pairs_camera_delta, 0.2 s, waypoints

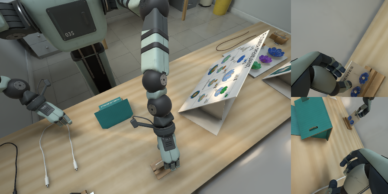R -339 101 592, 5 57 82, 87 38 -32, 22, tips 13 16 91, 14 64 91, 6 36 62, -8 34 56. L 67 210 470, 8 65 76, -26 -72 64, 19, tips 13 -23 105, 17 -55 105, 3 -55 105, -10 -56 102. Base. Camera 608, -5 -57 -82

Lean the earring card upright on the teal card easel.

R: position x=+0 y=+0 z=+0 grip=+1 thumb thumb_x=+0 thumb_y=+0 thumb_z=+0 index index_x=+0 index_y=+0 index_z=+0 middle middle_x=+0 middle_y=+0 middle_z=+0 ring ring_x=+0 ring_y=+0 ring_z=+0 | L: position x=+0 y=+0 z=+0 rotation rx=+0.0 ry=+0.0 rz=+0.0 grip=-10 thumb thumb_x=+0 thumb_y=-6 thumb_z=+0 index index_x=+0 index_y=+5 index_z=+0 middle middle_x=+0 middle_y=+5 middle_z=+0 ring ring_x=+0 ring_y=+5 ring_z=+0 | base forward=+0 left=+0 turn_left=+0.0
